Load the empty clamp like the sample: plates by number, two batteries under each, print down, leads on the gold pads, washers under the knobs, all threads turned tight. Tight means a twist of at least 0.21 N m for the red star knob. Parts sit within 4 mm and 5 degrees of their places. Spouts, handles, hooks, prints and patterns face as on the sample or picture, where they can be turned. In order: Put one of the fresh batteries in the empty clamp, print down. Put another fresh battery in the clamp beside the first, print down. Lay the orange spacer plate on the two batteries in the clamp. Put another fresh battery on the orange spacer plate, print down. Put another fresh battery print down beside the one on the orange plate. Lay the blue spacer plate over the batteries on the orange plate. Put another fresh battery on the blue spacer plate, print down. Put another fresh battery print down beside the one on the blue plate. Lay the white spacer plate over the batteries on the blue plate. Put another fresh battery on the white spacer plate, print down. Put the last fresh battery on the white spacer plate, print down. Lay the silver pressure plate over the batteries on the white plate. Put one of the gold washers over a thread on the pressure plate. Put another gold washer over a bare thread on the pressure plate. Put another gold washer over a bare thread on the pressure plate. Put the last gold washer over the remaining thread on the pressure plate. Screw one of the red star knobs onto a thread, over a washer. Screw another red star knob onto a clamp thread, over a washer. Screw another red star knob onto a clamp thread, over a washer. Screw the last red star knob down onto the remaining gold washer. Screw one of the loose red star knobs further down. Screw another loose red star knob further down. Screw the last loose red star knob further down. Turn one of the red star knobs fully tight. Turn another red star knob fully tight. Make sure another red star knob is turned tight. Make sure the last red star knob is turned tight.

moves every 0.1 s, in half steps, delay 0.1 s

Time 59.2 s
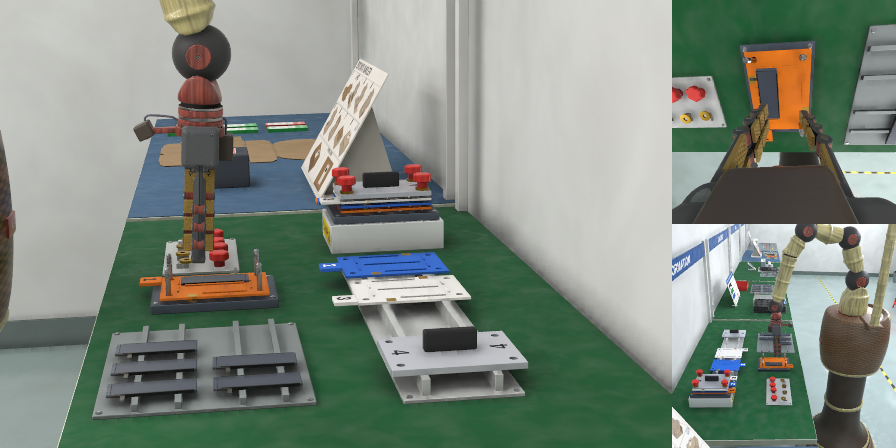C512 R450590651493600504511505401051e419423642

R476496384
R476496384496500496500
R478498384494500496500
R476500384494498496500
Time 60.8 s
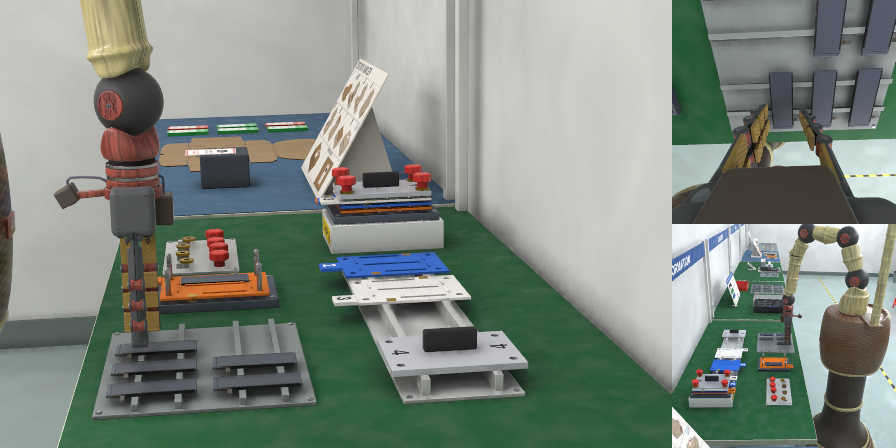C512 R439599589499600500512500401051e416429599

hold
R498496504
hold
hold
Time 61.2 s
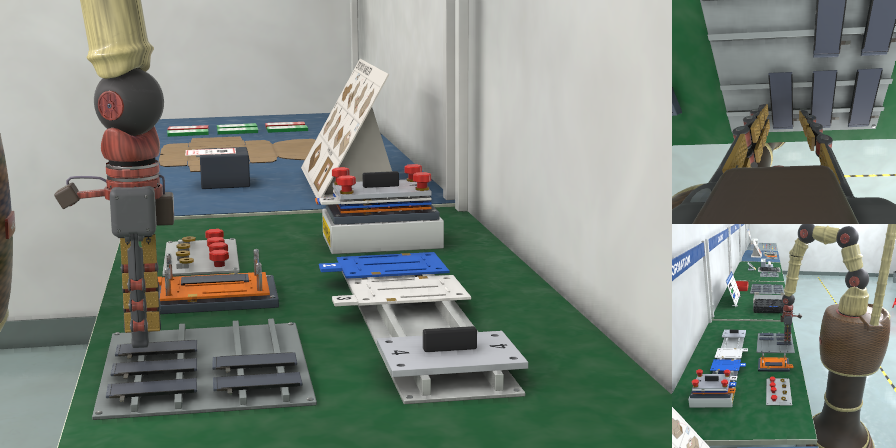C512 R439599589499600500512500401051e416429599

hold
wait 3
R502506504
R502514504
R502518504
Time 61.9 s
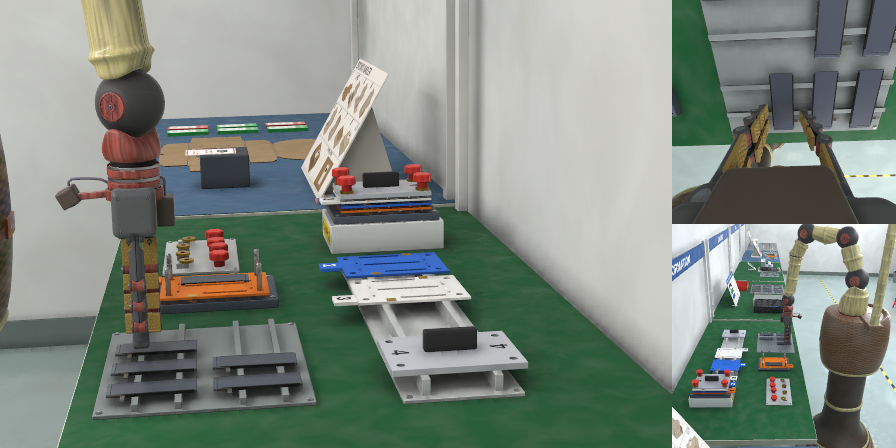C512 R440600590499600500512500401051e416430599

R500514504
R500508502
R498502502498500498500
R498500502498500498480
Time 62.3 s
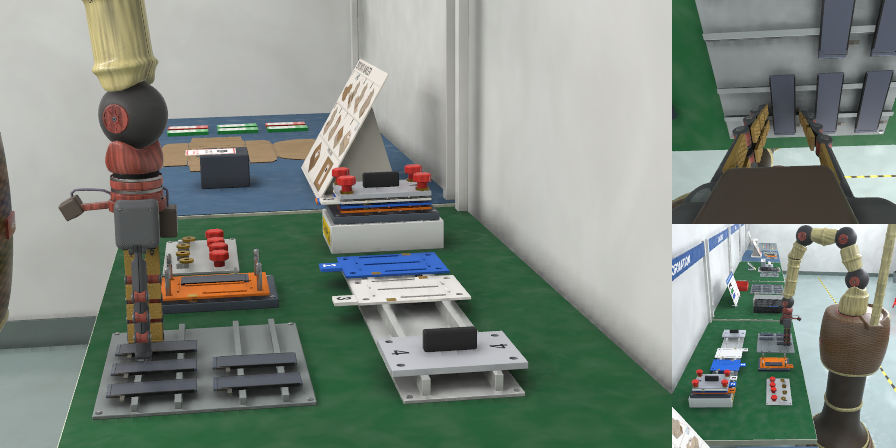C512 R440603590499600500512500401051e418433599

hold
hold
hold
hold
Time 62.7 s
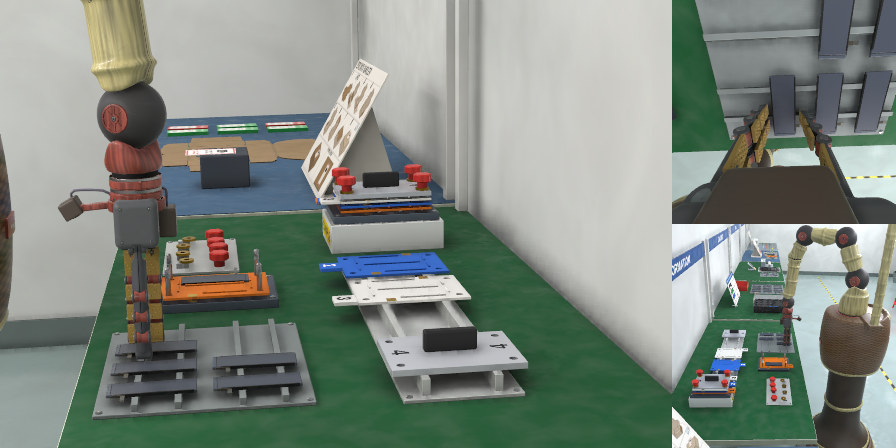C512 R440603590499600500512500401048e418433599

R498500500500500500500
hold
hold
R498500500500500500492
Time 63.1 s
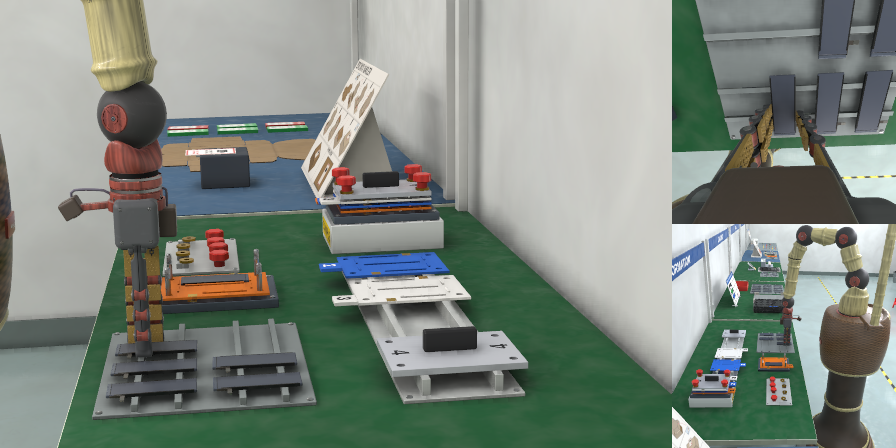C512 R440603590499600500512500401038e418433599

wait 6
R498492500
R498480502
R500456506
R501436516
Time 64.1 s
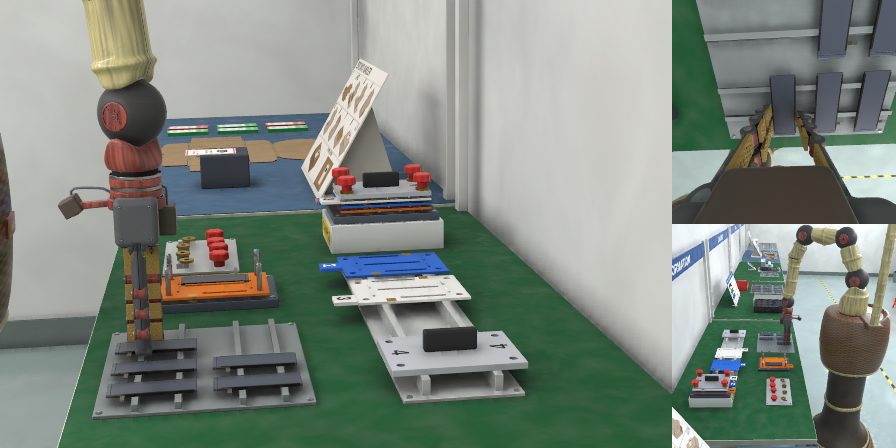C512 R440602590499600500511500401037e417432599

R505430538
R511440565502500502500
R518464587
R521484602504500504500
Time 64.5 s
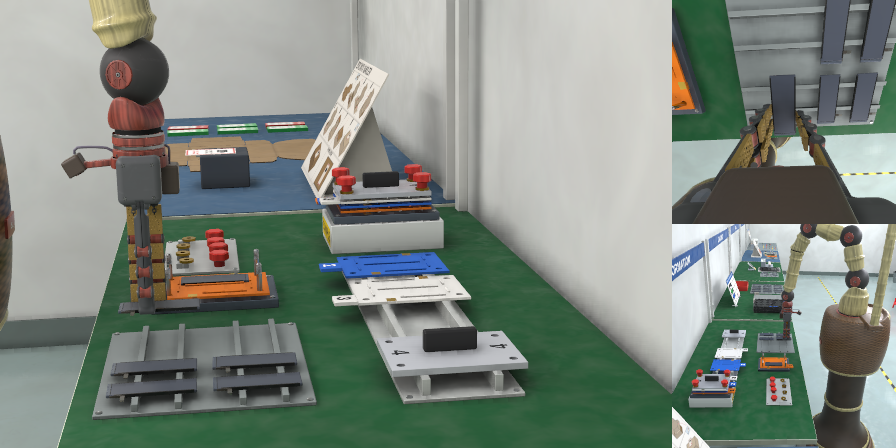C512 R441590597499600500512500401037e413421607

R520498610504498504500
R520498610506498504500
R520498610506500504500
R520496610506500504500
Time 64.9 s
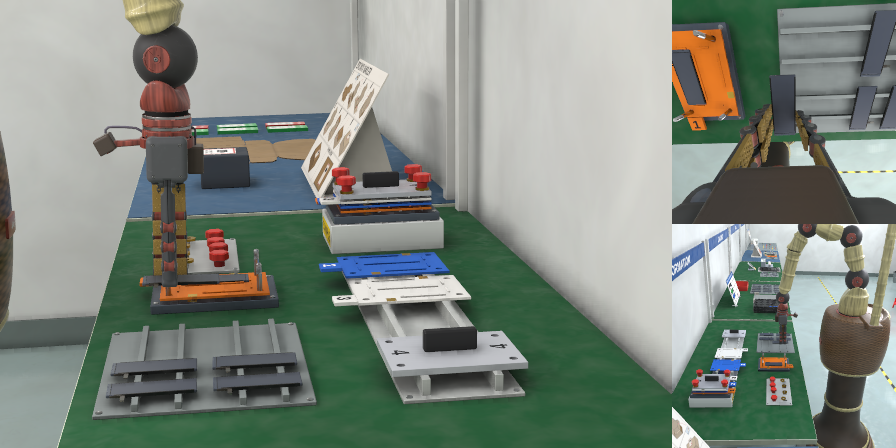C512 R446588618496600501512501401037e416420621

R520498610506500504500
R519500606506500502500
R518504591
R515510571504500500500
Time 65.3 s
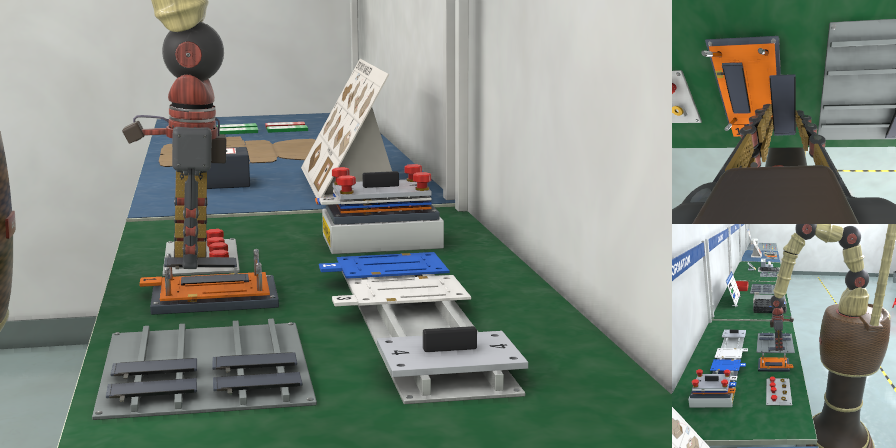C512 R450588641493600503512504401037e419421635

R507530543
R503544518
R498546502
R500532498502500500500
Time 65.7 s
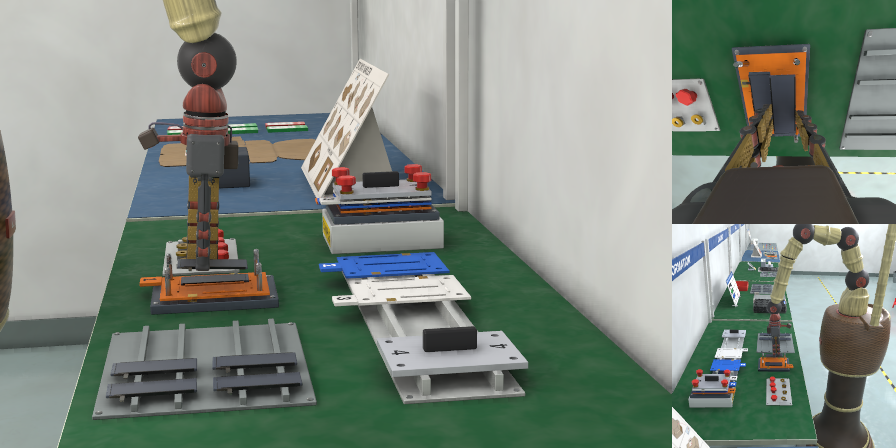C512 R452594651492600504512505401037e422427642

R498516498
hold
hold
R498496498
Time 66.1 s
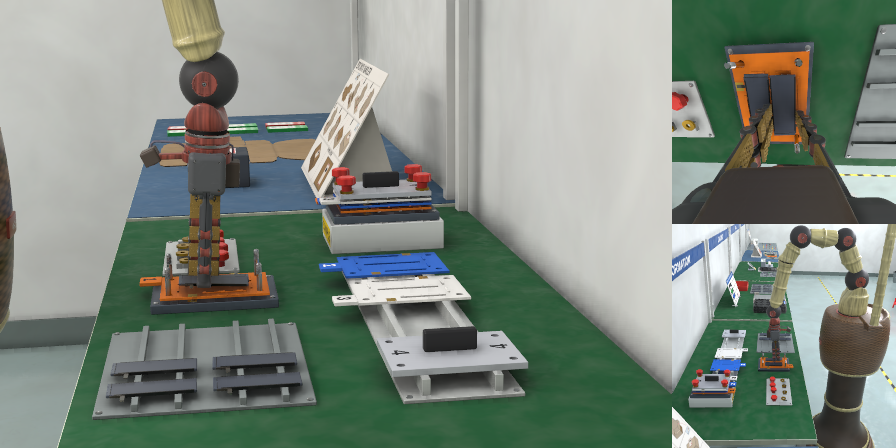C512 R452599651492600505512506401037e424431642

hold
hold
hold
R500496496
hold
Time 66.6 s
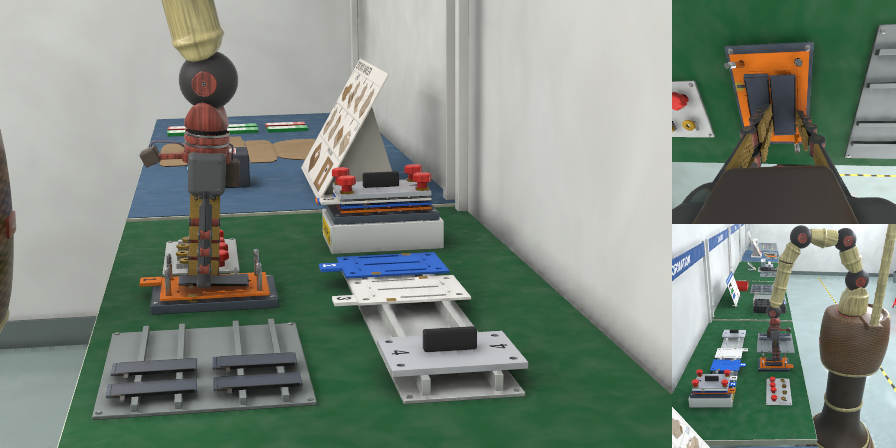C512 R452599651492600505512506401037e424431642

hold
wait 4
R498502498
R498506496500502500500
R498506496
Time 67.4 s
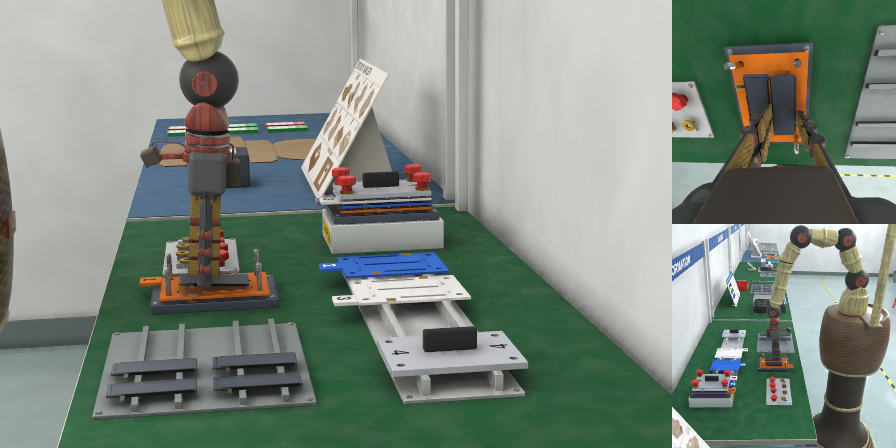C512 R453599651492600505512506401037e425431642

R500502498
R500500498
R502498496500500500510
R502498496500500500507
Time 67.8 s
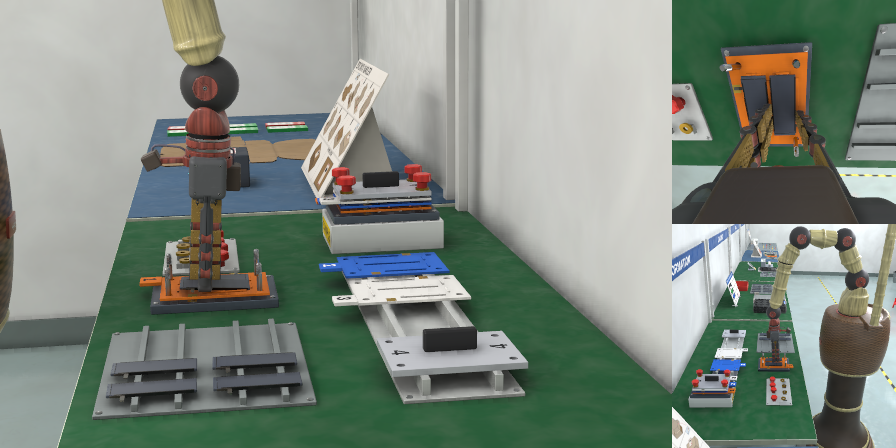C512 R453600651492600505511505401037e425432642

hold
hold
hold
hold
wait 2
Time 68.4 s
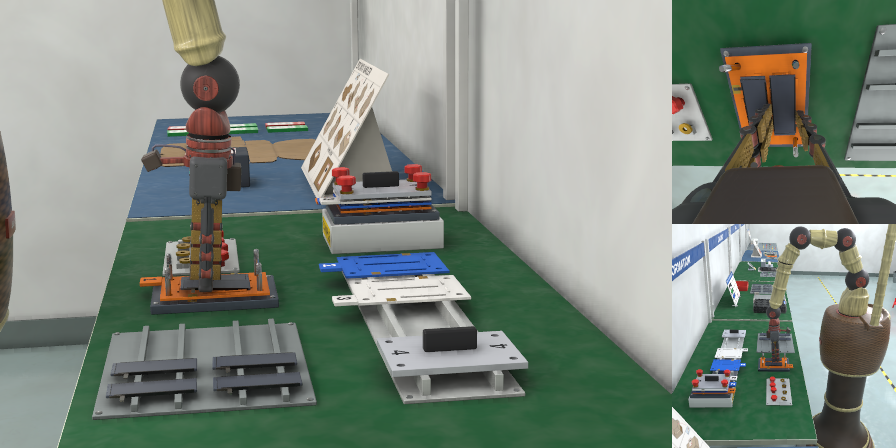C512 R453600651492600504511505401037e425432642

hold
hold
hold
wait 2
R498488498
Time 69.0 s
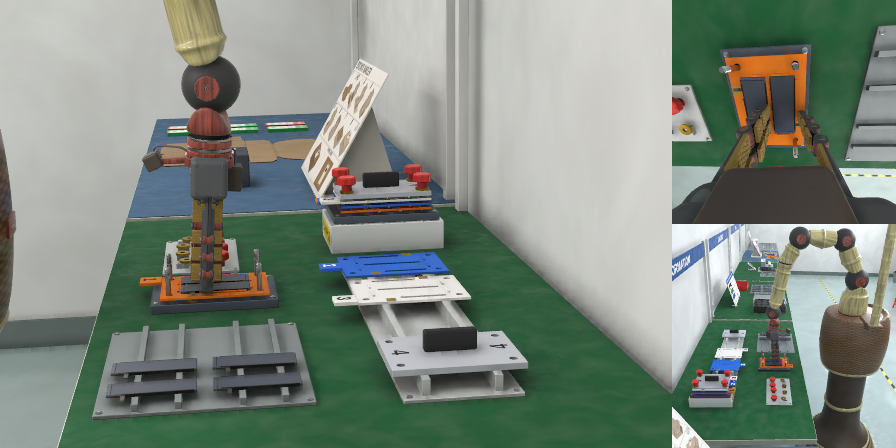C512 R453600651492600504511505401045e426432642

R498474498502500500540
R500454498502500500540
R502442498500500500540
R514452503500500500540
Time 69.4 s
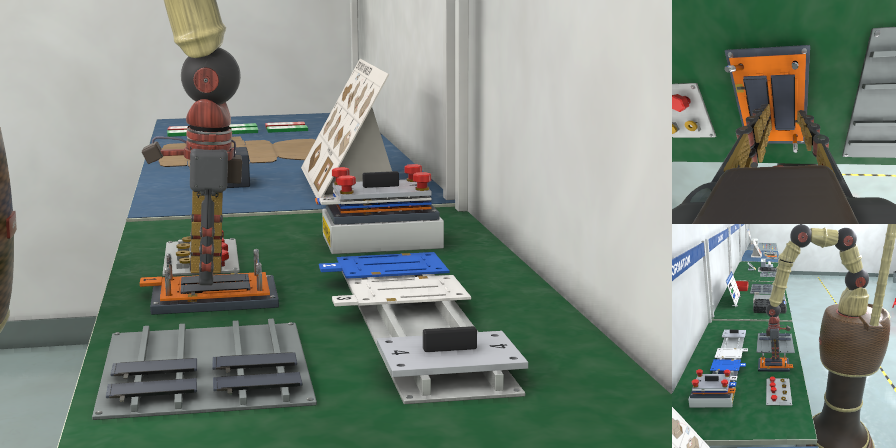C512 R453596651492600505511506401045e423429641

R529472510500500500540
R559492520500500500540
R588496528498500498540
R604498533498500498540
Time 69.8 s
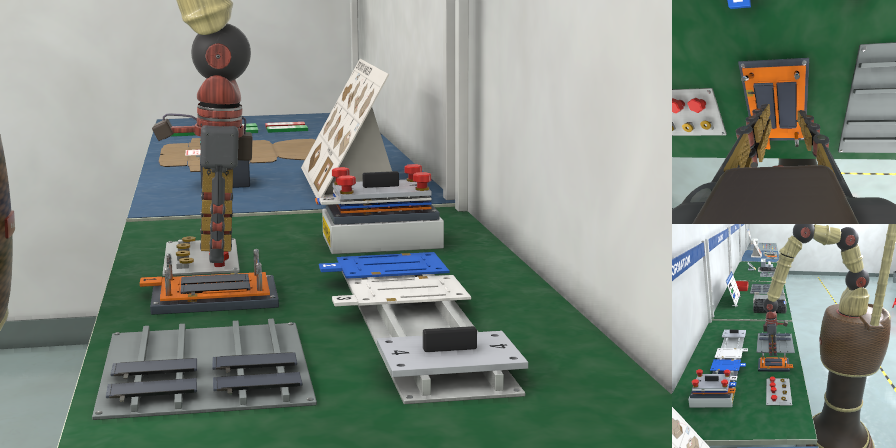C512 R460589653493600505511506401045e423425642

R610498538498500496540
R610496538498500494540
R610496538496500494540
R610496538496500494540
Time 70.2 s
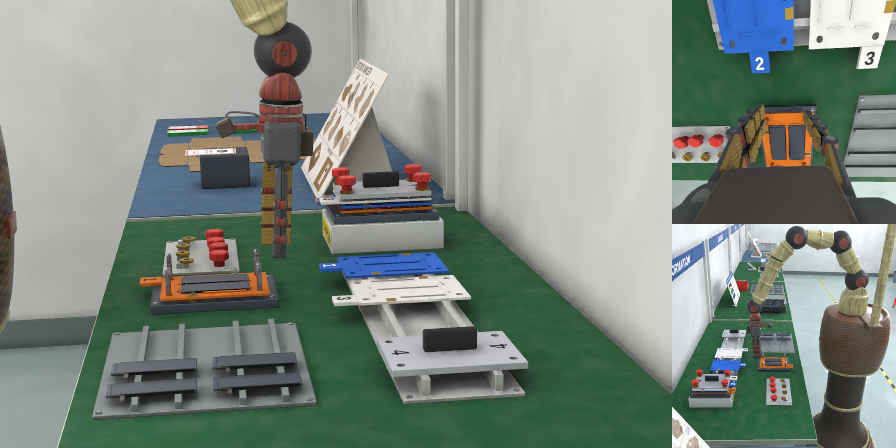C512 R482590661494600503512503401067e430432647

R612498538498500494540
R612500536498500494540
R608508536498500496535
R592528531
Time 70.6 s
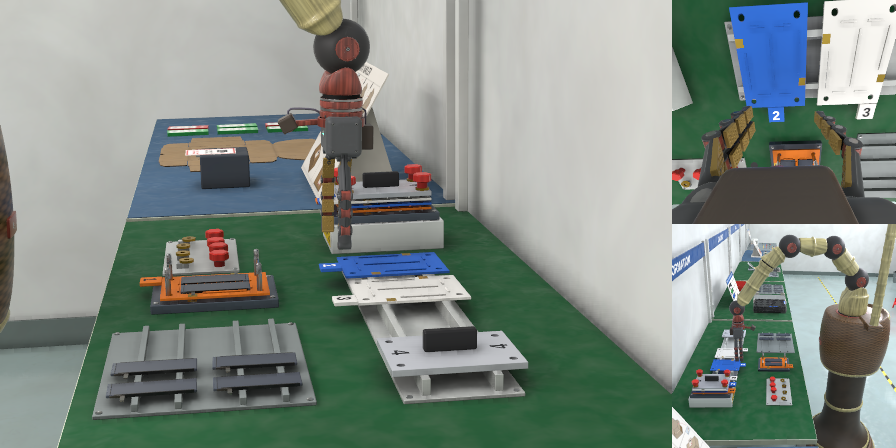C512 R506590669497600500511501401102e438443652

R574546525500500496500
R543548513
R520534505
R502516500
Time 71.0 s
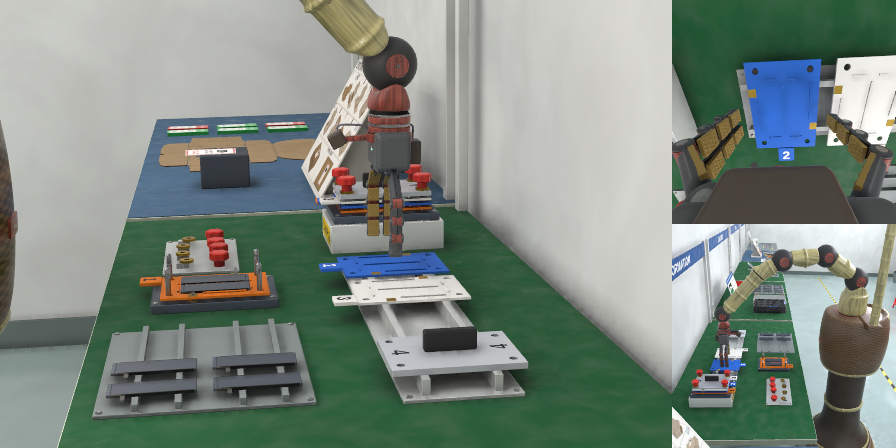C512 R522598675498600499511499401128e445459655

hold
hold
hold
hold
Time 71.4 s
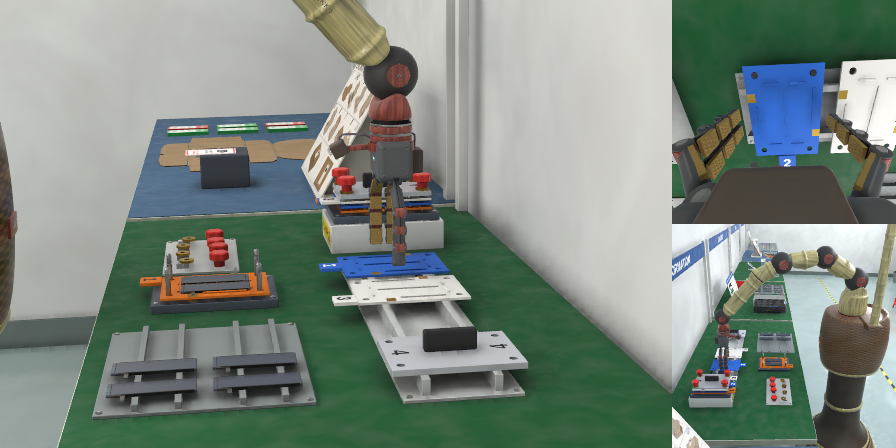C512 R522600675499600500511500401128e446461655

hold
hold
hold
hold
hold
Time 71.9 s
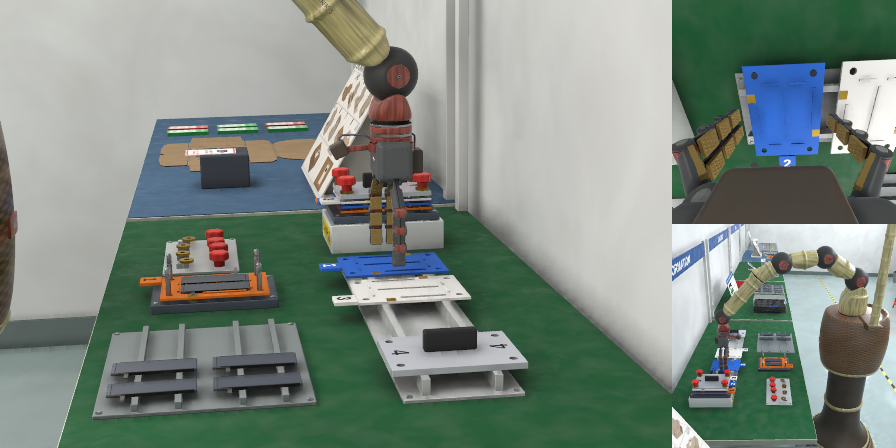C512 R522600675499600500511500401128e446461655

hold
R496494498
hold
hold
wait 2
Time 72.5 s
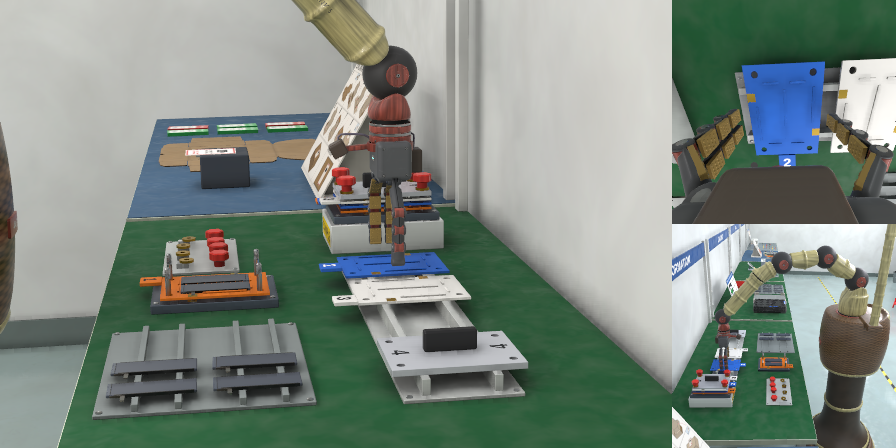C512 R522600675499600500511500401128e446461655

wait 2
R500502496
R500508494
R498512494
R498510496
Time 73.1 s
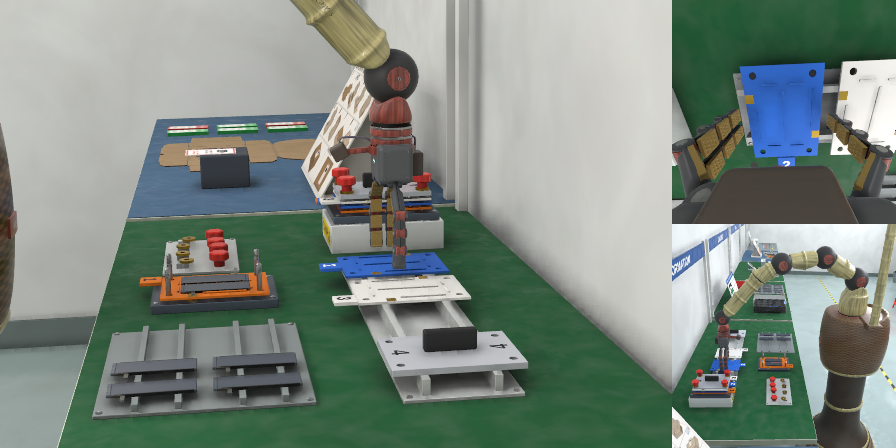C512 R522602674499600500511500401128e446462655

R498506498
R498502498
hold
R498496498500500500478
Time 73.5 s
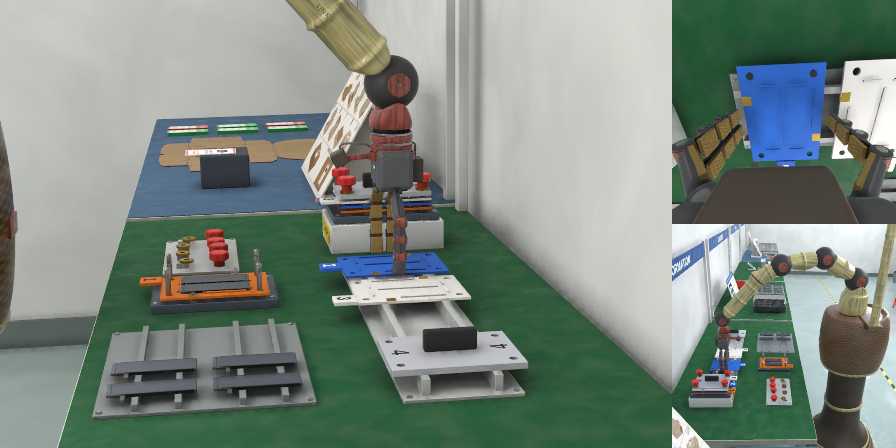C512 R522604674499600500511500401128e447464655

hold
hold
hold
hold
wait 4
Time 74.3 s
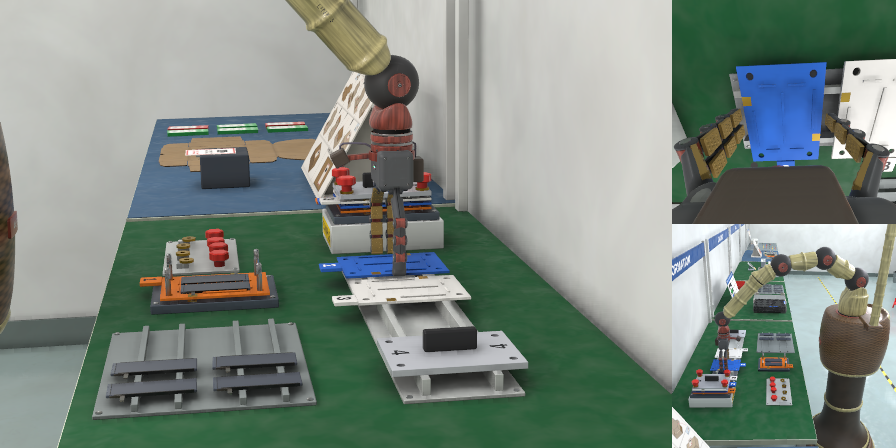C512 R522604674499600500511500401122e447464655

hold
hold
hold
hold
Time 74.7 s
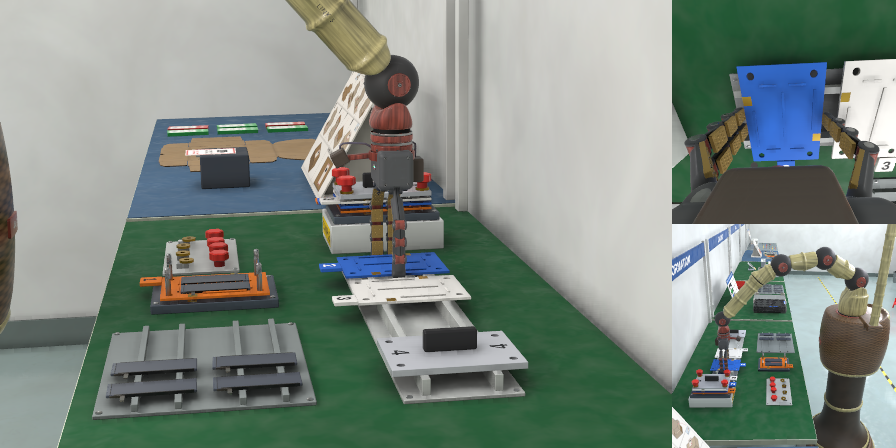C512 R522604674499600500511500401116e447464655

hold
R498486498
R498474498
R496450498
R490436497
R470442492
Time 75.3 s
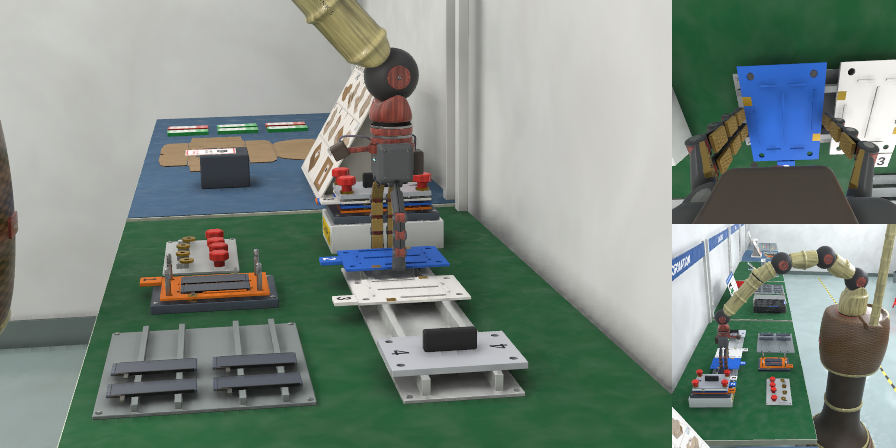C512 R522600674499600500511500401116e446460655

R447464486
R417486476
R398492473
R384496470
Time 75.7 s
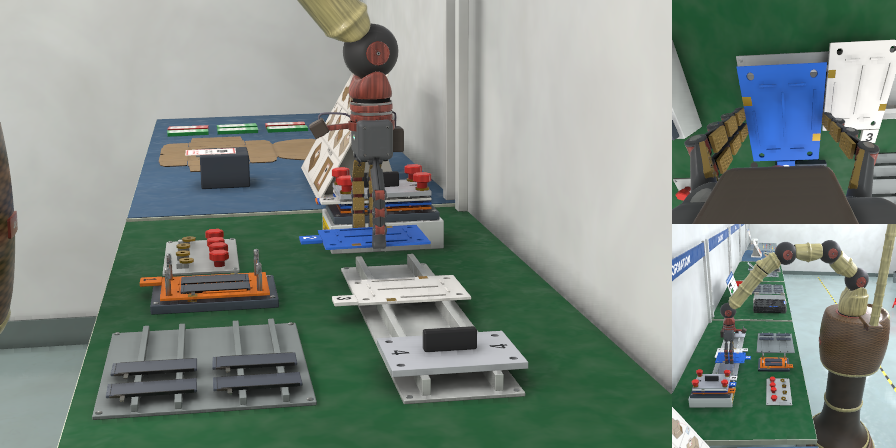C512 R513592672499600500511500401116e441448653

R380494469
R380496467
R382496468
R382496468
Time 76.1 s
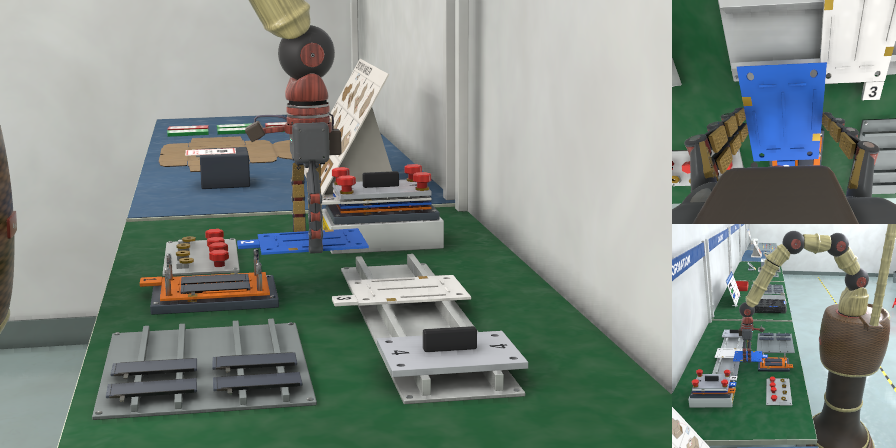C512 R489592666500600500511500401116e432435651

R384496470
R390496472
R402498475
R429500481
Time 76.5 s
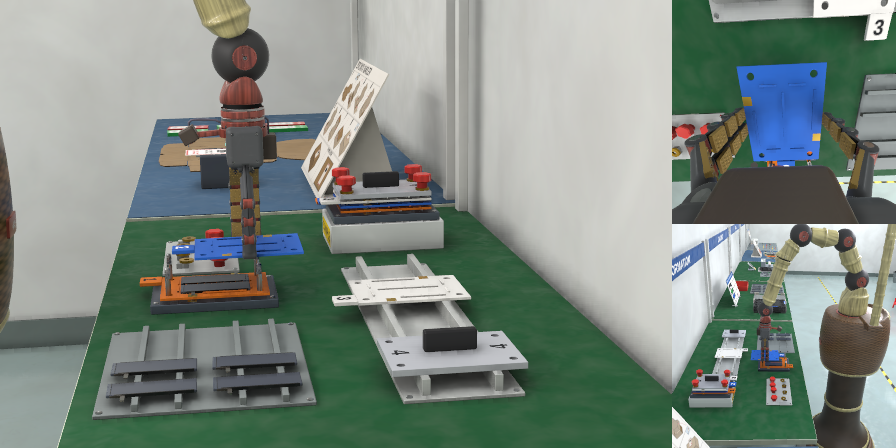C512 R465592660500600500511500401116e423427649

R457504487
R484504493
R494506496
hold
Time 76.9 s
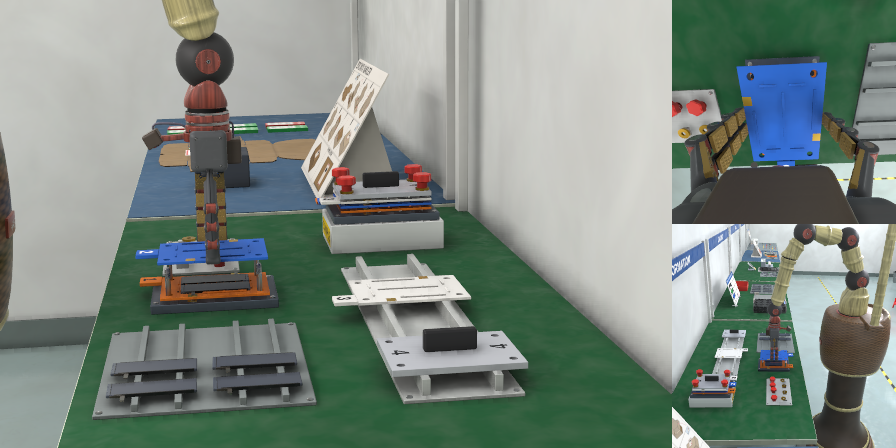C512 R455593657499600500512500401116e421426648

hold
hold
hold
hold
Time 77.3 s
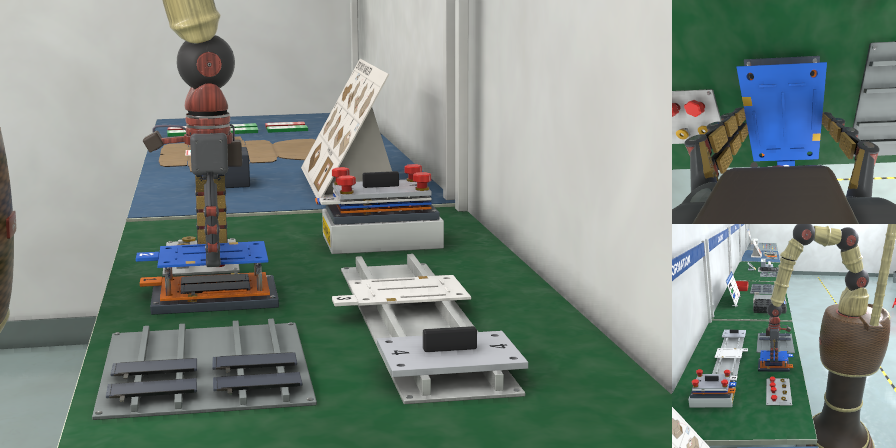C512 R455593657499600500511500401116e421426648

hold
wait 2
R498498500
hold
hold
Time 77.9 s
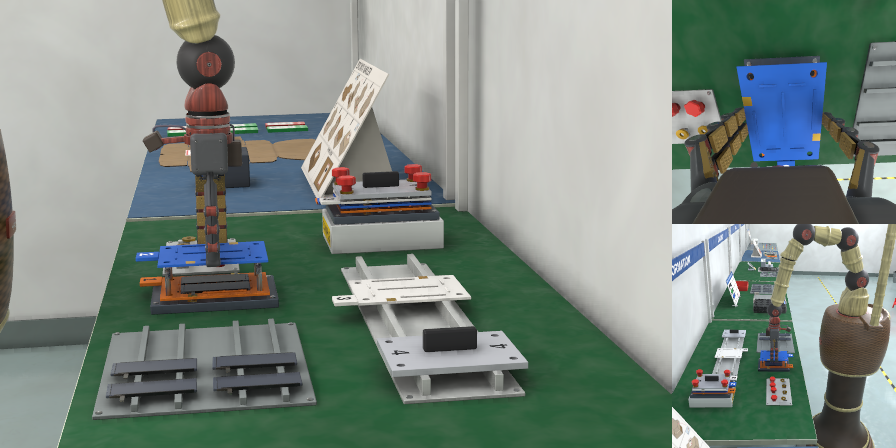C512 R455594657499600500511500401116e421426648

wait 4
R498498498
R498500496
R498502496
R498504498
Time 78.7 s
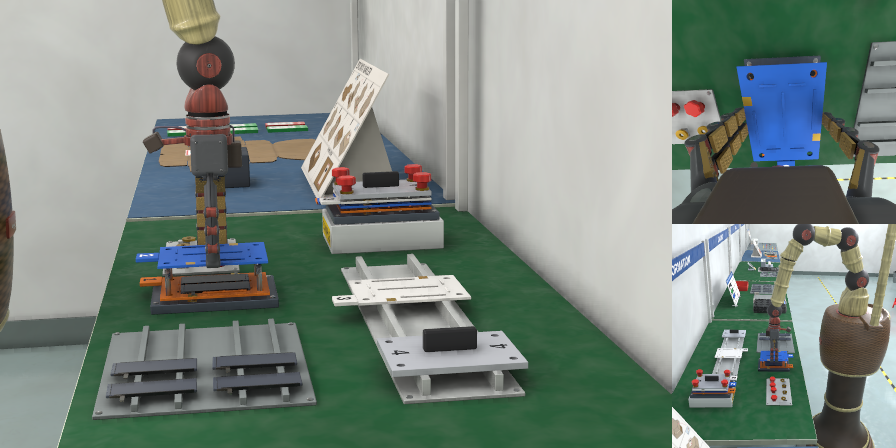C512 R455594657499600500512500401116e421427648

R498506500
R498506498
hold
R498498498
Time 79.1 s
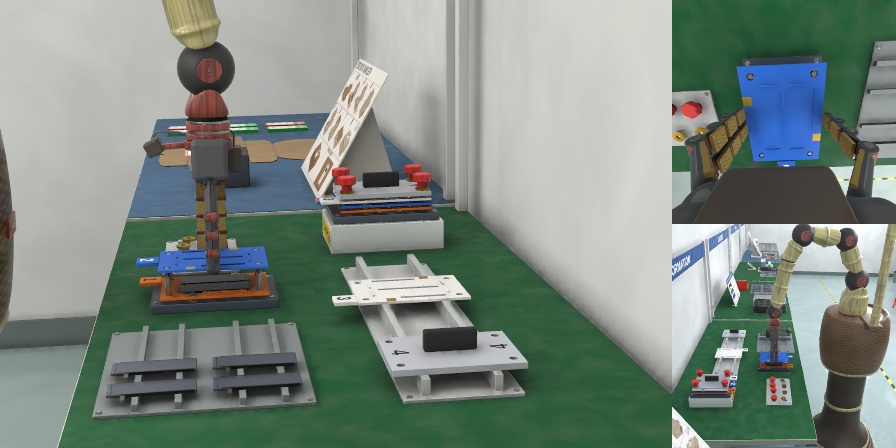C512 R455596657499600500512500401116e422428649

hold
hold
R498506498
R498514498
R498516498
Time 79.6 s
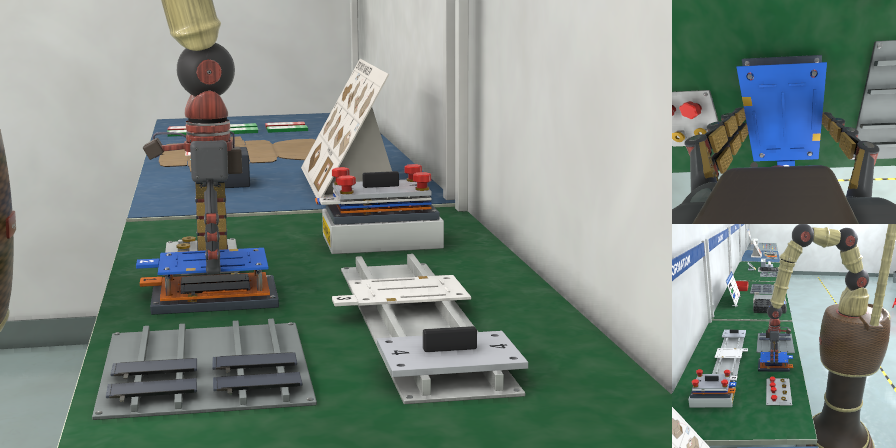C512 R455597657499600500512500401116e423429649

R500510498500500498500
R498504498
hold
hold
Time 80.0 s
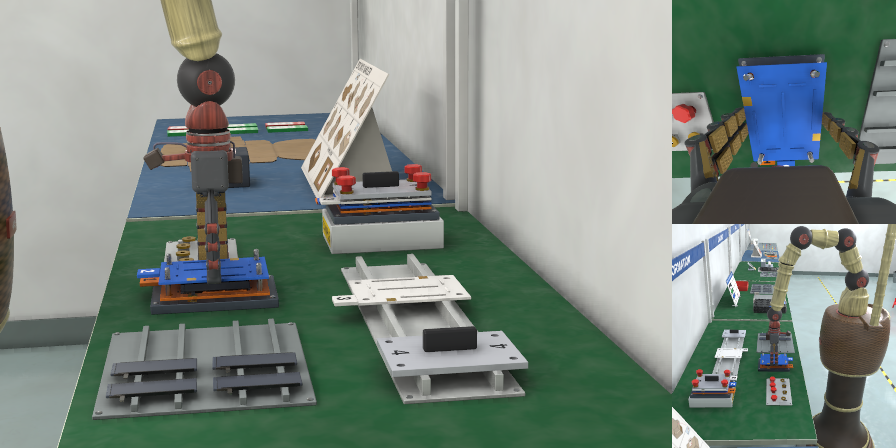C512 R455600657499600500511500401116e424431649

hold
R500504498
R500510498
R498516498
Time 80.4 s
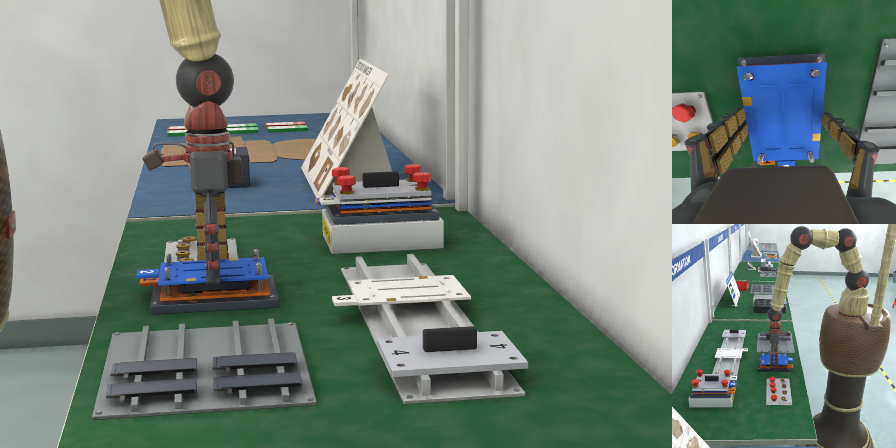C512 R455600657499600500512500401116e424432649

R498514498
R498510498
R498504498
hold
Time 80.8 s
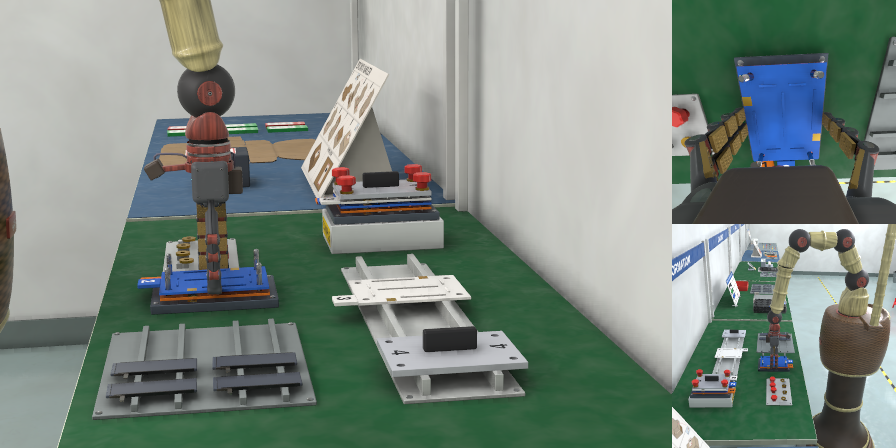C512 R455604657499600500512500401116e426435649

hold
R498500498500500500511
hold
hold
hold
